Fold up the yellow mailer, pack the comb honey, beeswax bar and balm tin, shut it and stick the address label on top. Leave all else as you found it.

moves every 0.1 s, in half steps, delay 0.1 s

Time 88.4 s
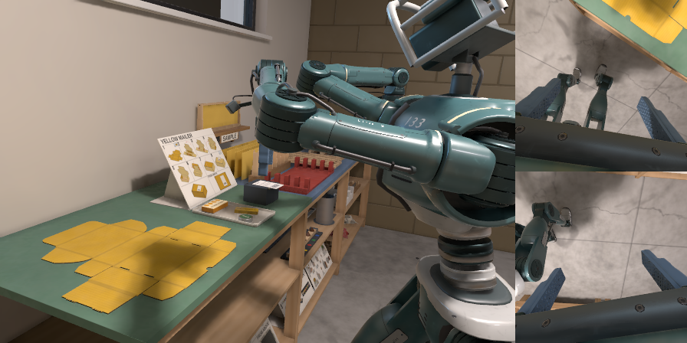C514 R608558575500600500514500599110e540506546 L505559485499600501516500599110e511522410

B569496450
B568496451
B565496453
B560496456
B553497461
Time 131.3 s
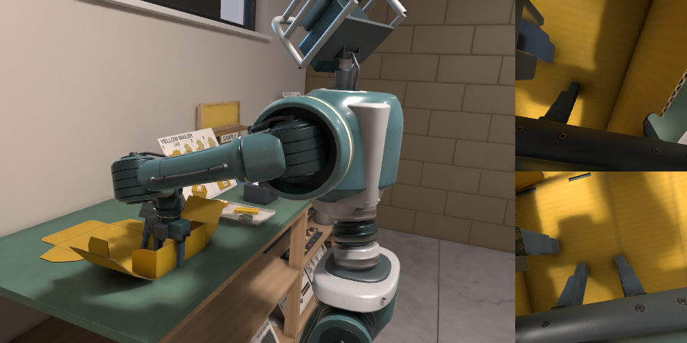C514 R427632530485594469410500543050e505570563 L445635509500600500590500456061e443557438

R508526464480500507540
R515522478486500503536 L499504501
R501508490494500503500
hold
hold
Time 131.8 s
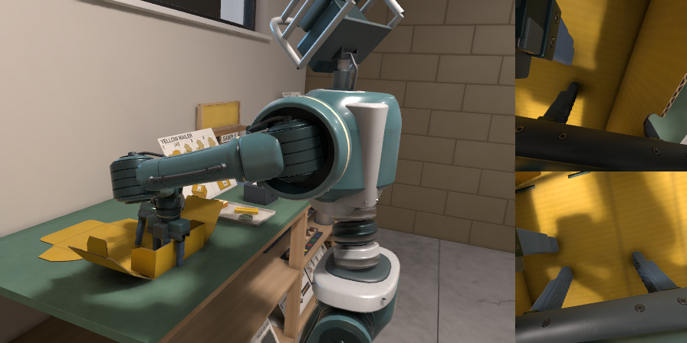C514 R427634528484592465410500543095e508574564 L444635509499600500590501456063e443556438

hold
R500500500
R496484507504500498500 L500504500498500493500
R492466520510500495500 L499506499497500489500
R483468539518502492500 L499512499495500490500
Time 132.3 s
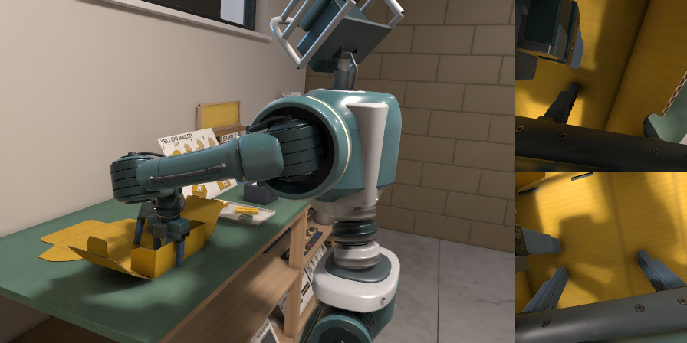C514 R427633528484593466410501543100e508573564 L444635509500600500590500456063e443556438

R476488556525502488500 L499520499
R469498564529500486500 L499526499
R470500565531500487500 L499532499
R480502572528502487500
R489504577524502489500
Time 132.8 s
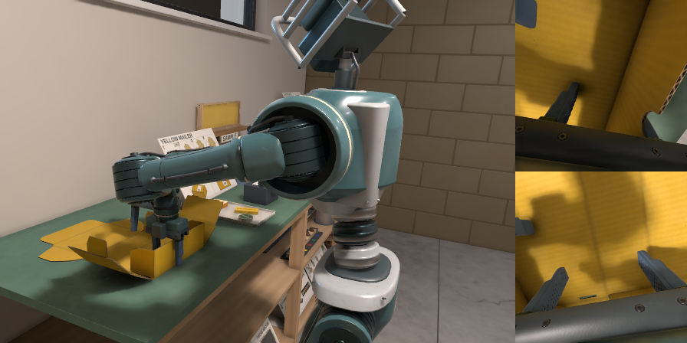C514 R422628541493599486410500543100e499563556 L444635510502600499590498456061e444557439

R505508575515500492500
R515510563
R513510542
hold
R496504502
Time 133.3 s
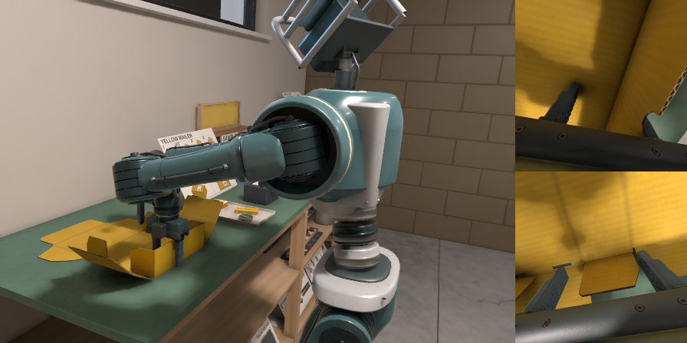C514 R424629557499600498410500544100e497561556 L444635510501600499590499457061e444557439

hold
hold
R501504501503500497500
R506502503504500496500
R511502500
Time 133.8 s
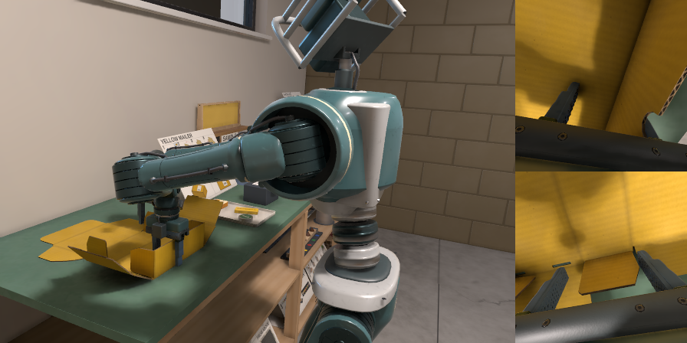C514 R424629557499600499410500544100e498561557 L444635510501600500590499457061e444557439

R515504495
R517500494500500497500
R515496492e509496519
R517492491
R519490488497500492500
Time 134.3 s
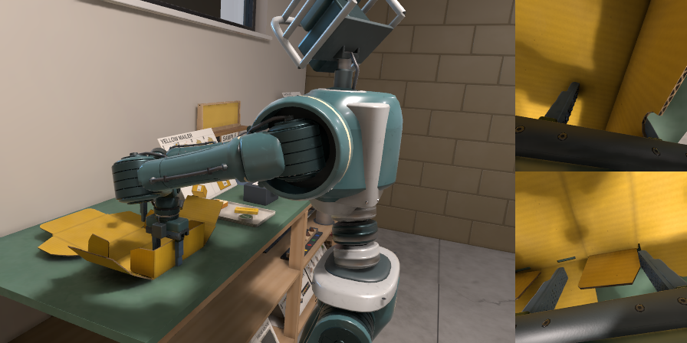C514 R426627557498600501410498544101e501561562 L444635510501600500590499457061e444557439

R525488488495500490500
R528488485
R533490484494500489500
R536490481
R539494481494500489500
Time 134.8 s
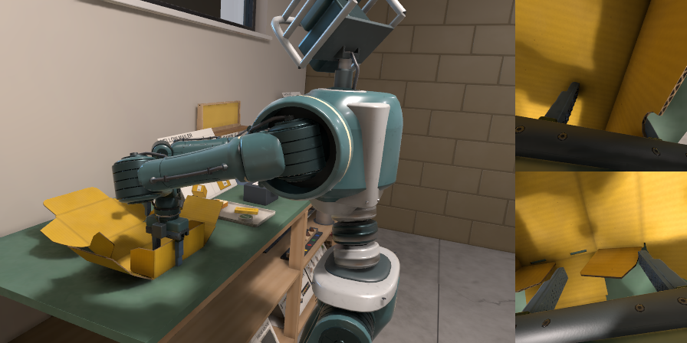C514 R431619554499600500410499544101e505559569 L444635510501600500590499456061e444557439

R543498480495500487500
R544504478
R544510478494498489500
R544514478492498488500
R543518480494500486500
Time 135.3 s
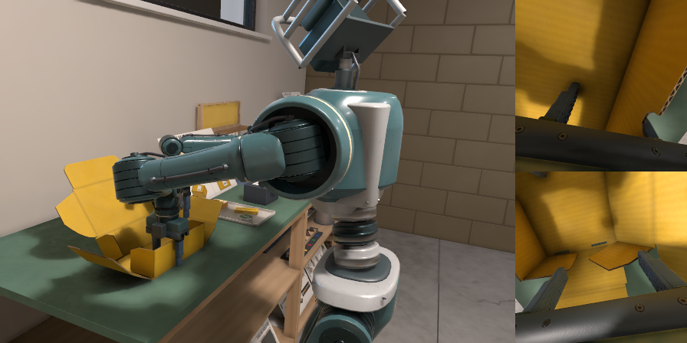C514 R439615550501600500410501544100e509560574 L444635510501600500590499457061e444557439

R529522486
hold
hold
hold
R514522494495500493491
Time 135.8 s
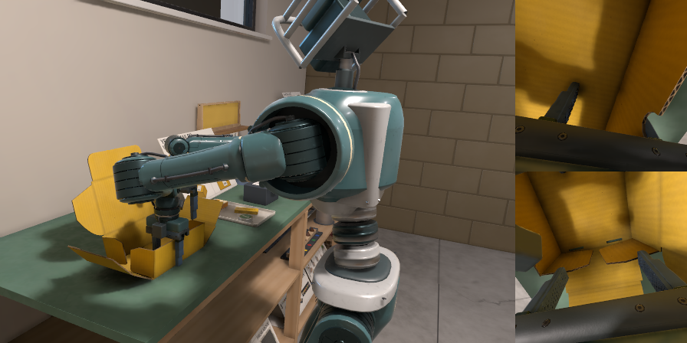C514 R444615547503600499410504544100e511561576 L444635510501600500590499457062e444557439

R522524491
R518528492498500496500
R507530495500498500500
R500530494
R497528492
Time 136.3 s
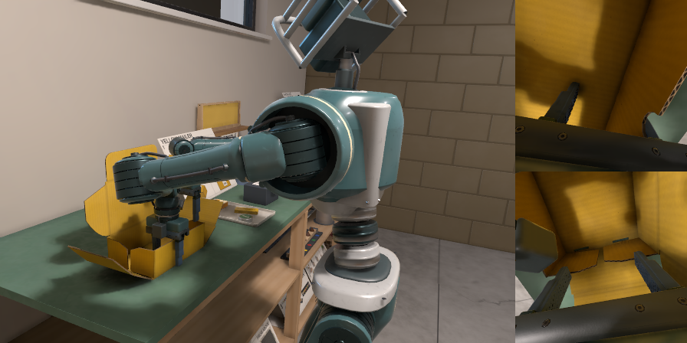C514 R447616546501600500410501544090e514563578 L444635510501600500590499457061e444557439

R498528490
hold
R500528497497500494500
hold
R501528499
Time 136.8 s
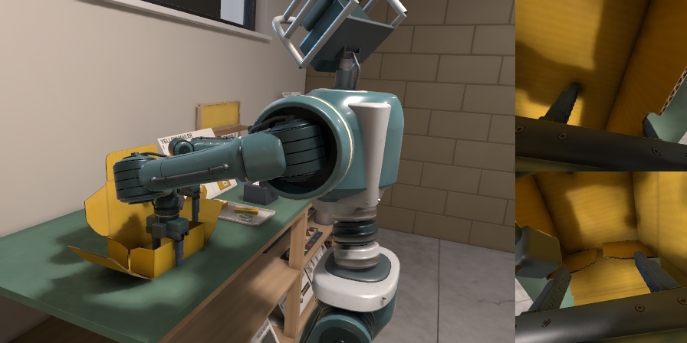C514 R447616545501600500410501544090e513563577 L444635510501600500590499457061e444557439

L500526497
L498482496
L498428493
L491382486500496494500e479438467
Re497502497 L482376472503490497500e481430453
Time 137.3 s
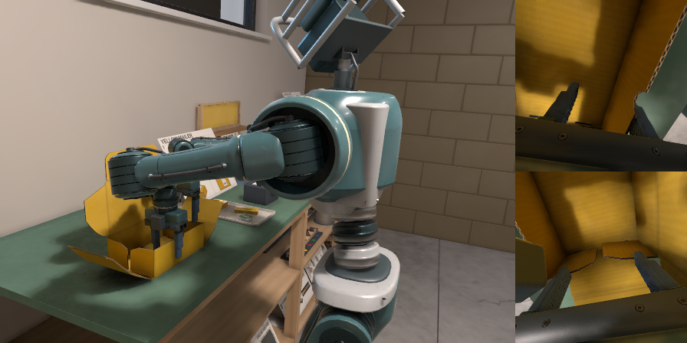C514 R446616545501600500410501544090e514563577 L444622508504600499590496457062e441551435

L460410455510468495500
L442448442518444495500
L431474434522428496500
L429484432524426498500
L429486435524426498500
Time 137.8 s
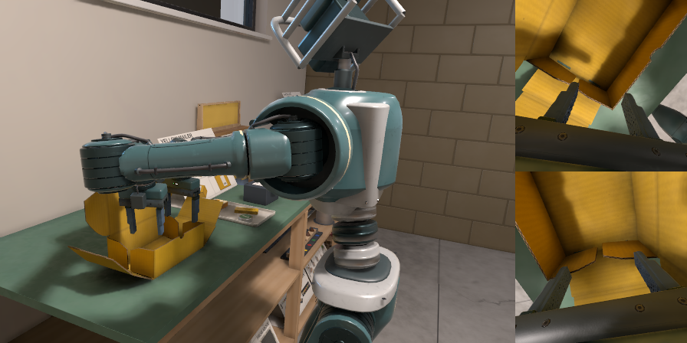C514 R446616545501600500410501544090e513562578 L432608495503599514600497497062e439545416

L428486437524426498500e521494400
L426486435525426496500
L428484434524428498500
L426484432524428498500
L426486432524428498500
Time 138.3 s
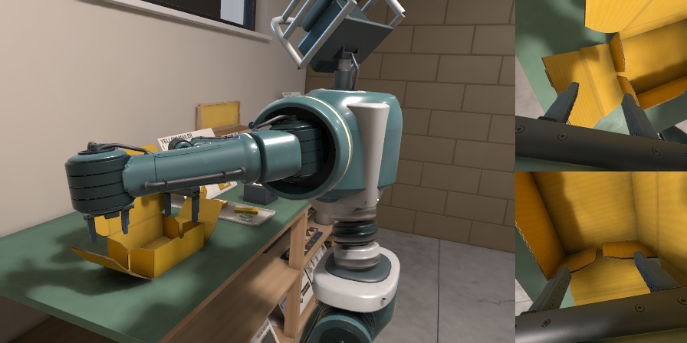C514 R446616545501600500410501544090e513562578 L414603477489593534581489558062e445544391

L429496424520440496500
L434508418514456499500
L449530426507476498500
L464552442503490500500e516506479
L482572470e505510494
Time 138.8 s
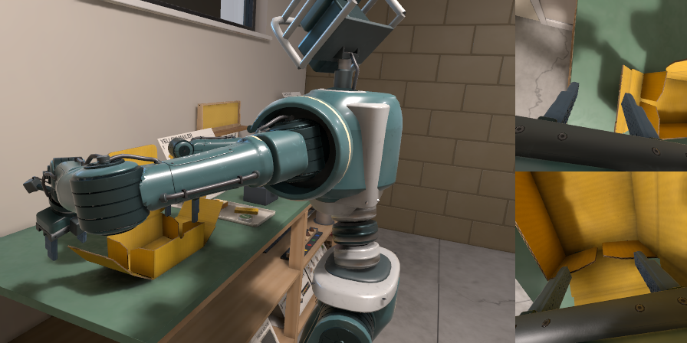C514 R446616545501600500410501544090e513562578 L398605458476588540551477583062e453545376

L497578494e498522509
L502556507e496520510
hold
L499504501
L499502501
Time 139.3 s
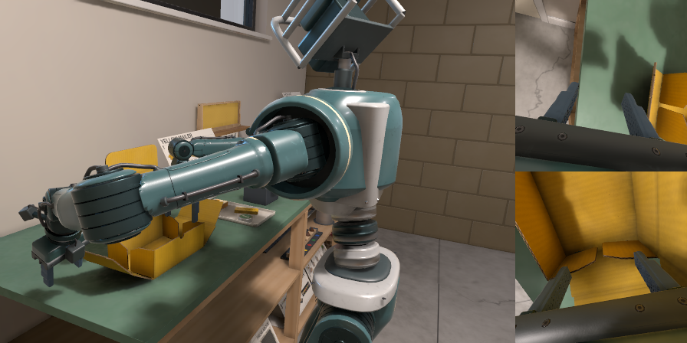C514 R446616545501600499410501544090e513562578 L397617456475588540551477583062e454548376

L499502504
L506498529501502499500
L517490559503504500500
L527476574506504500500
L530466574507504498500
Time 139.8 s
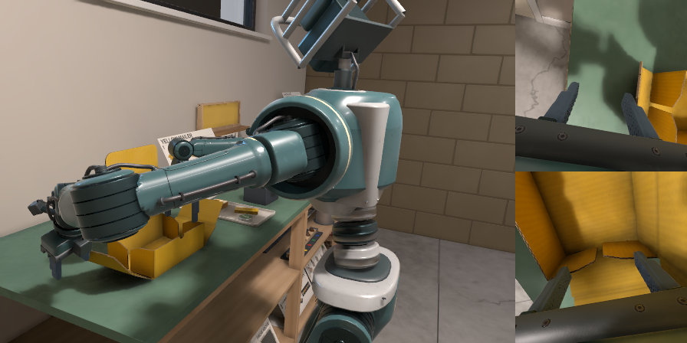C514 R446616545501600500410501544090e513562578 L400615464475588541553476582062e452549378

L532468575
L532472575503502497500
L533480579503502497500e476498543
L533486576504502498500e478498545
L541508570510506495500
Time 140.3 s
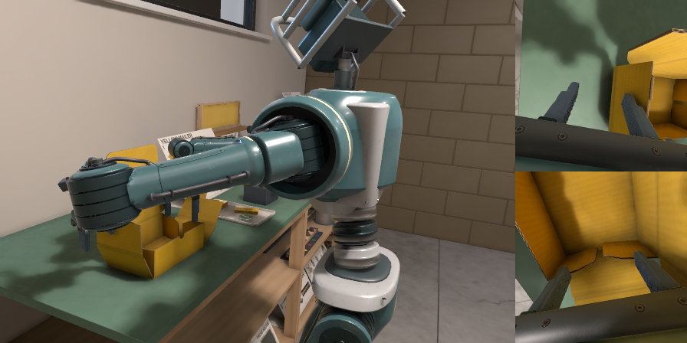C514 R446616545501600499410501544090e513562578 L410606484478586546554471579062e446548389

L547528562514508491500
L540550551512506492500
L529560545
L523564543492498503500
L520556543478492509500
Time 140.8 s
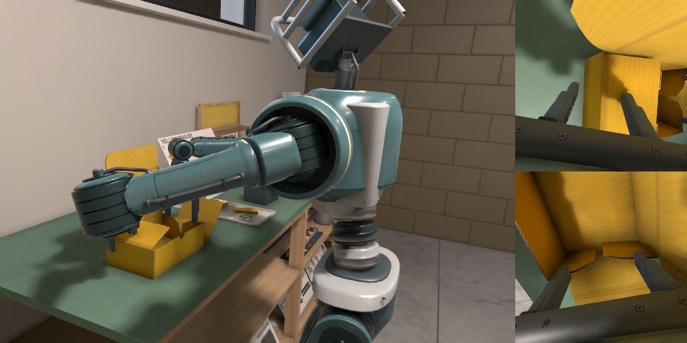C514 R446616545501600500410501544090e513562578 L419616497482583552555465576062e445556397

L511554535469488513500
L501554520471486514500
L497538506481490509500
L496518502
Le497494506
